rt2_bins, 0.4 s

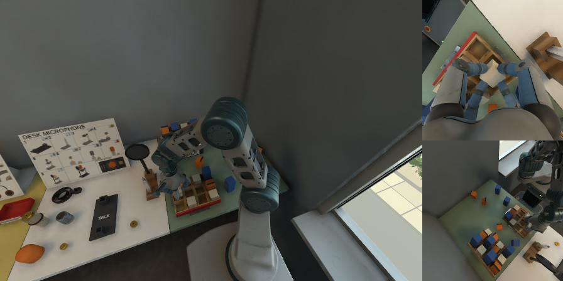R 399 204 87, 0 0 -100, 100 6 0, 35, tips 0 -27 156, 27 0 157, 0 28 157, -27 0 157. Base. Camera 18 142 780, 67 -19 -72, -27 -96 0

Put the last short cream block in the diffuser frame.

0 127 129 122 127 127 128 223 128 128 128 128 128 128 128 128 128 128 128 128 128 128 128
